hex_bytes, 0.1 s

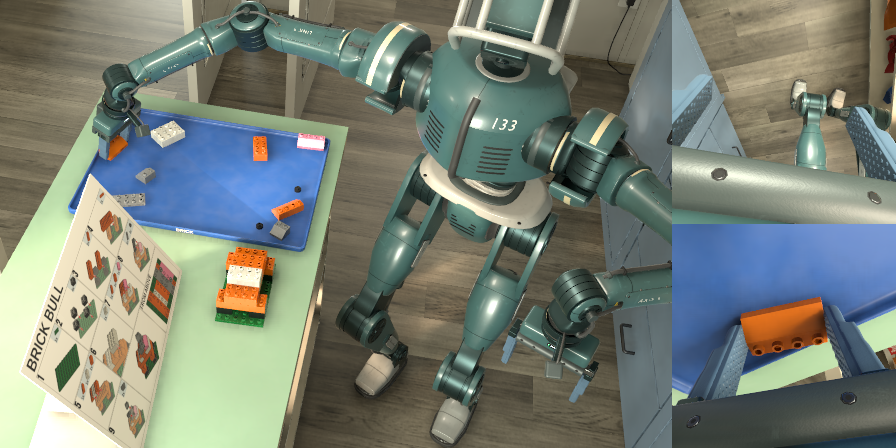R -413 1308 1413, -20 97 13, -48 1 -88, 62. L 416 1115 717, 0 100 0, -83 0 56, 110. Base. Camera 1335, 6 74 68, 100 -8 0

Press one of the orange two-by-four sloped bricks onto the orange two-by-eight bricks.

7E680873380080080085C800800800800800800000800800800
